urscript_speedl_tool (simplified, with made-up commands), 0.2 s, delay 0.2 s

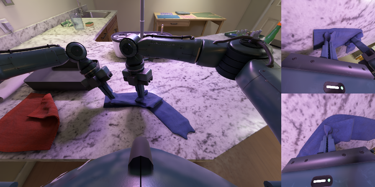R 2 347 335, 16 98 -10, 85 -19 -49, 4. L -127 348 323, 49 84 -23, 87 -48 11, 3. Base. Head 0 46. Camera 1287, 0 72 70, 100 0 0

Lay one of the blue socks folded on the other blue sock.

right: speedl(in_tool([0.000, 0.002, -0.008, 0.00, 0.00, 0.00]), a=5)
right: rq_move(184)
left: speedl(in_tool([0.000, 0.000, 0.000, 0.00, 0.00, 0.00]), a=5)
left: rq_move(255)
set_base([0.000, 0.000, 0.00])
set_head([0.00, 0.00])
